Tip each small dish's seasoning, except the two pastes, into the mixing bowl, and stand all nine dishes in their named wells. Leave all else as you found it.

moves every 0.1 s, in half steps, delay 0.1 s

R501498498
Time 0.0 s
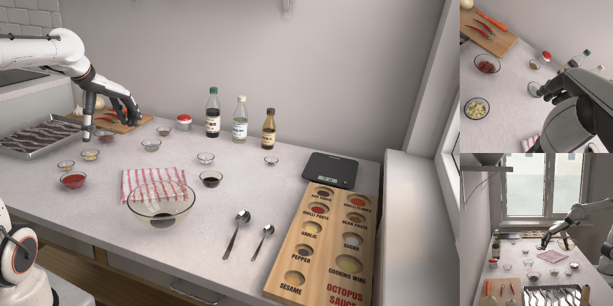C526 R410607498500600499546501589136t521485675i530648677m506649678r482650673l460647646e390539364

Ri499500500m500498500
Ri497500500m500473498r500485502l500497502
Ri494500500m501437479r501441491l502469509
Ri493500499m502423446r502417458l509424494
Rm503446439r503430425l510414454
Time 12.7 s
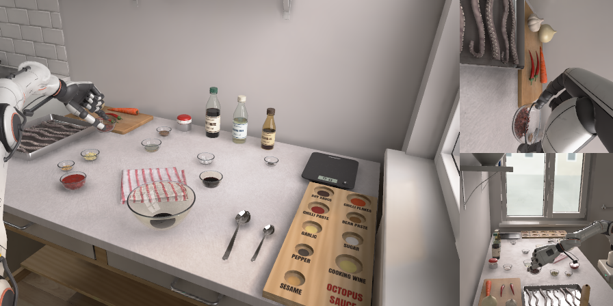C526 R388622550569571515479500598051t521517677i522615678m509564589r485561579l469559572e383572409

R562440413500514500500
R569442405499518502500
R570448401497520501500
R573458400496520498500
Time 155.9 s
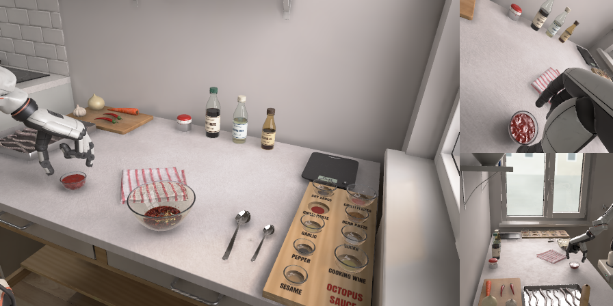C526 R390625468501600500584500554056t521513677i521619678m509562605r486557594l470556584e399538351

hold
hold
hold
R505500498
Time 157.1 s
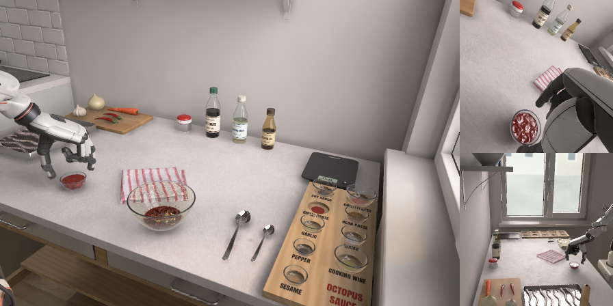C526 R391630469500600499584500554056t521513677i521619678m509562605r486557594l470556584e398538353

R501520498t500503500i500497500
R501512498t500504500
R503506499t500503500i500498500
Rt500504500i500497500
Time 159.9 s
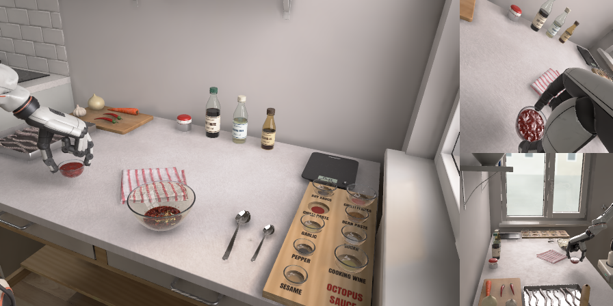C526 R391624469500600500584500554044t521522677i521610678m509564589r486561580l469559573e399538351

R573492501500502500500
R601490504
R617490508501504498500
R628490513
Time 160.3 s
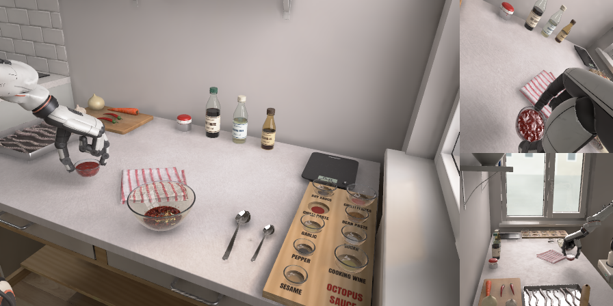C526 R409623470499600500585501553044t521522677i521610678m509564589r486561580l469559573e401538348

R630490514501504498500
R631490515501504498500
R631490515502504496500
R631492511502504496500
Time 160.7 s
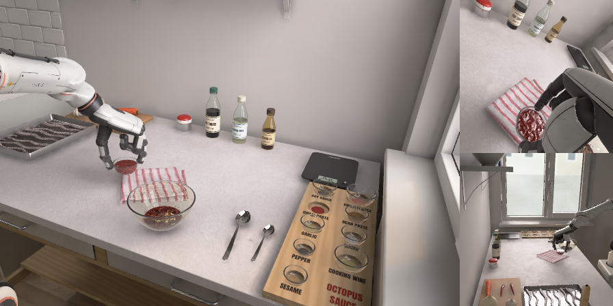C526 R437621474499600499586501551044t521522677i521610678m509564589r486561580l469559573e403538352

R631494508502506496500
R631496504
R633498498502506496500
R632498493
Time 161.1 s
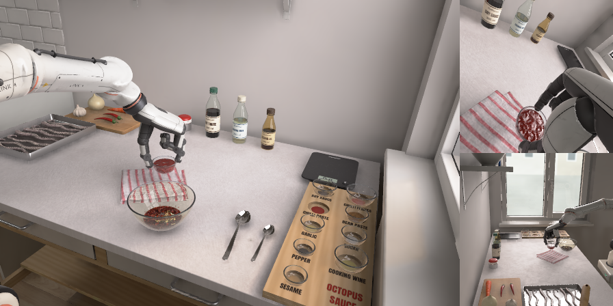C526 R465621475499600499588501548044t521522677i521610678m509564589r486561580l469559573e408539358

R632498488502504496500
R630498483502506496500
R628498478501506498500
R629500471501504498500
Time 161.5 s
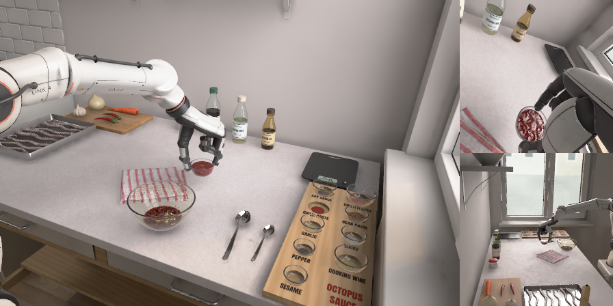C526 R493621472499600500589501545044t521522677i521610678m509564589r486561580l469559573e416542365

R627502466502504496500
R626502463502506496500
R624504460
R621506456502504496500
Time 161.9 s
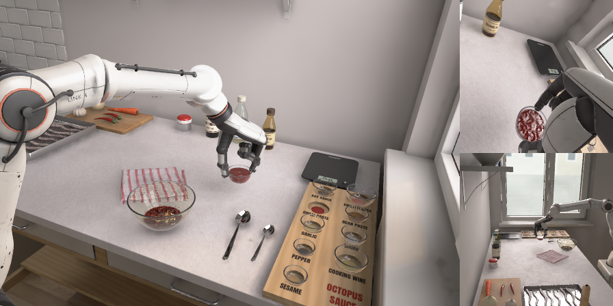C526 R520622465499600500591501542044t521522677i521610678m509564589r486561580l469559573e427546369

R623506453502504496500
R622506454501504498500
R619508455501504498500
R616508458500504496500
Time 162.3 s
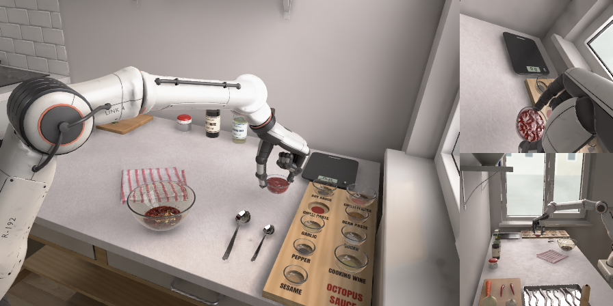C526 R547624456499600500591501540044t521522677i521610678m509564589r486561580l469559573e441553372

R606508464500504496500
R582508475
R557506484501502498500
R532500494
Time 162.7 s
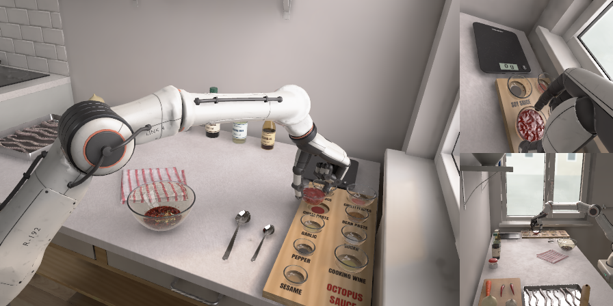C526 R568626448499600500592501539044t521522677i521610678m509564589r486561580l469559573e453562374

R512498499
R500496500
R498496499
hold
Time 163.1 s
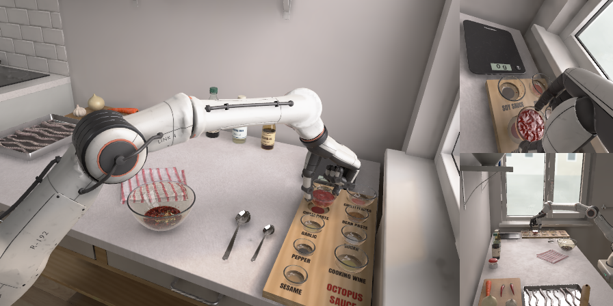C526 R571627448500600500592500538044t521522677i521610678m509564589r486561580l469559573e455563375

hold
hold
hold
R496496500
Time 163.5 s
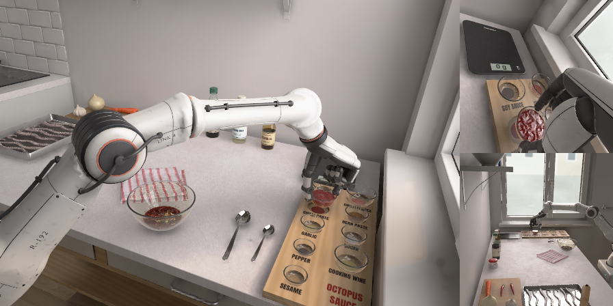C526 R571626448500600500592500538044t521522677i521610678m509564589r486561580l469559573e455563375

hold
R496496500
hold
hold
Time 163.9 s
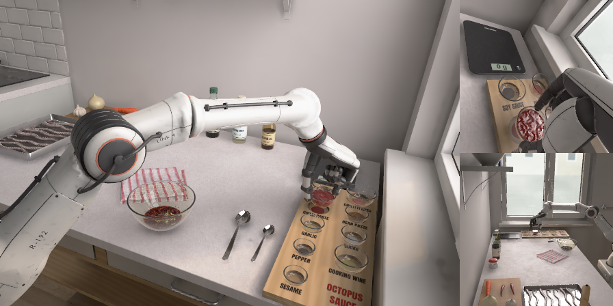C526 R570626448500600500592500538044t521522677i521610678m509564589r486561580l469559573e454562375

hold
R497502501
R495508502
R495514502
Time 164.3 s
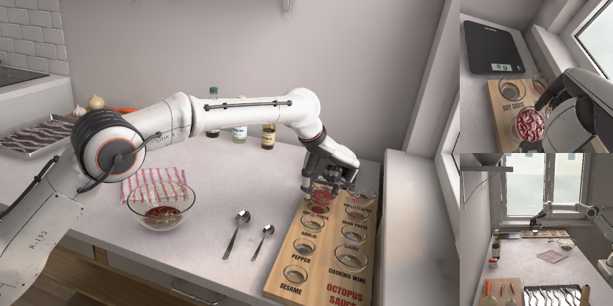C526 R570627449500600500592500538044t521522677i521610678m509564589r486561580l469559573e454562375

R496514500
R497516501
R497514501
R498510499
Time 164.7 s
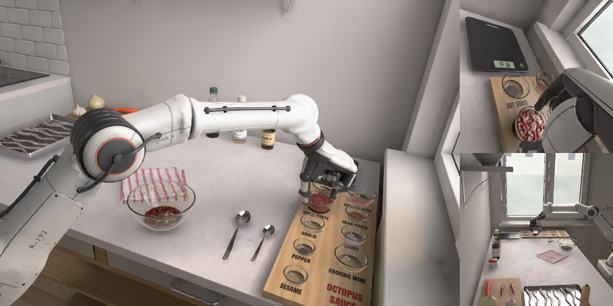C526 R570630449500600500592500538044t521522677i521610678m509564589r486561580l469559573e454562375

R498506499
R498502499
hold
hold
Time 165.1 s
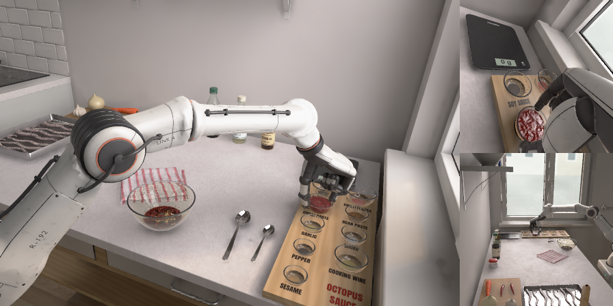C526 R570633449500600500592500538044t521522677i521610678m509564589r486561580l469559573e454562375

Rt500507499i501493499
Rt500499500i500499500
Ri500501500
Rt500499500i500502500
